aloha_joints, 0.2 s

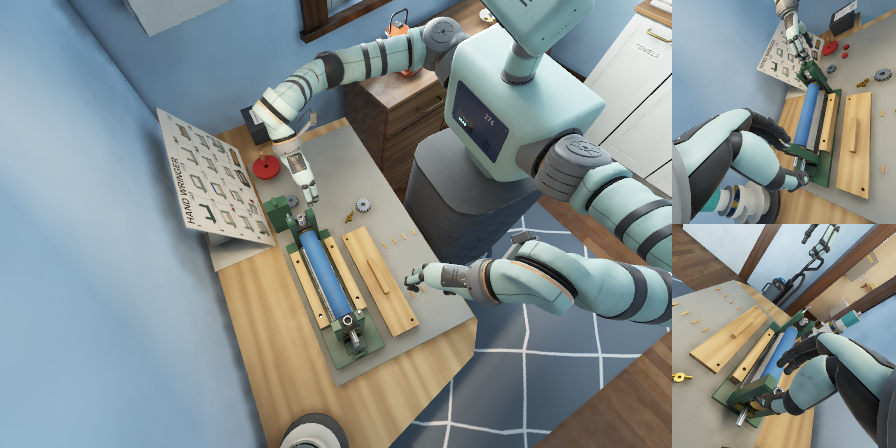R joints 86 37 -44 74 128 -98 -3, 559 -26 235, -2 1 -100, 7 100 1, 37, tips 12 14 105, 18 64 105, 3 64 105. L joints 108 105 -80 113 139 -73 12, 451 313 316, 0 0 -100, -76 65 0, 41, tips 13 -12 105, 18 -66 106, 3 -65 105. Torso joints 216. Base. Camera 642 394 875, -14 -43 -89, -91 42 -6
[1.892, 1.837, -1.388, 1.980, 2.423, -1.282, 0.213, 0.50, 0.013, -0.012, 0.105, 0.018, -0.066, 0.106, 0.003, -0.065, 0.105, 1.507, 0.645, -0.770, 1.295, 2.235, -1.712, -0.051, 0.46, 0.012, 0.014, 0.105, 0.018, 0.064, 0.105, 0.003, 0.064, 0.105, 0.216, 0.000, 0.000, 0.000]

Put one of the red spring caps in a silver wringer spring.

[1.891, 1.837, -1.388, 1.980, 2.423, -1.283, 0.213, 0.51, 0.013, -0.012, 0.105, 0.018, -0.066, 0.106, 0.003, -0.065, 0.105, 1.454, 0.826, -0.751, 1.565, 2.238, -1.665, 0.134, 0.47, 0.012, 0.014, 0.105, 0.018, 0.065, 0.105, 0.003, 0.065, 0.105, 0.216, 0.000, 0.000, 0.000]
